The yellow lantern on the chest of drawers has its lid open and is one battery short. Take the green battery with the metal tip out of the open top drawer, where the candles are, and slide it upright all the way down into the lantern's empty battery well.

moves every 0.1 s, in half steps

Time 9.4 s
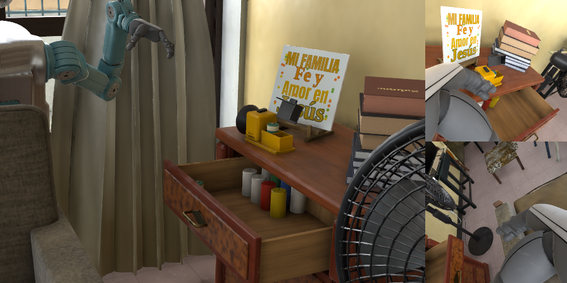C517 R369561610590535526510542410096t515488623i521606624m504606625e280567574 L457573708502547412401488492096t515512623i521394624m504394625e411614773

hold
L505504498504502502500t500494501i500506501m500506500
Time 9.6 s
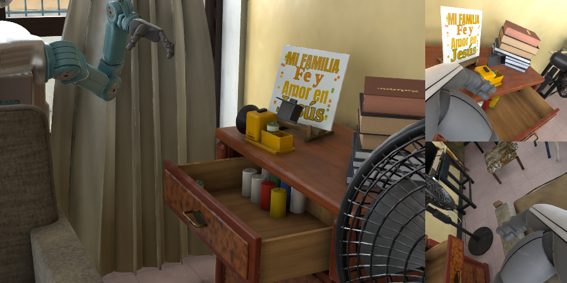C517 R369561610590535526510542410096t515488623i521606624m504606625e280567574 L457573708501547412401488492096t515512623i521394624m504394625e411614773

L511510496508502501500t500489501i500511501m500512500
L518520493514504502500t500489501i500512501m500512500
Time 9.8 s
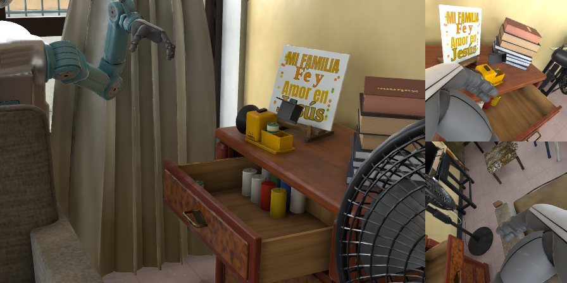C517 R369561610590535526510542410096t515488623i521606624m504606625e280567574 L458574708500551414401487492087t515504624i521403626m504402625e412613773

L523526488521506503500t500488500i500512500m500512500
L530534483527508503500t500488500i500511500m500512500
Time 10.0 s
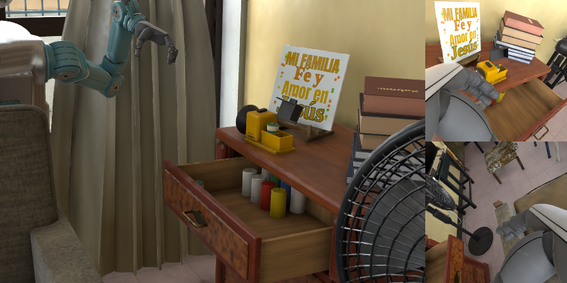C517 R369561610590535526510542410096t515488623i521606624m504606625e280567574 L461578707497558418401486494074t515498624i521410626m504408625e413611774

L536542479531508503500t500488500i500511500m500512500
L537548475534508502500t500495500i500502500m500502500
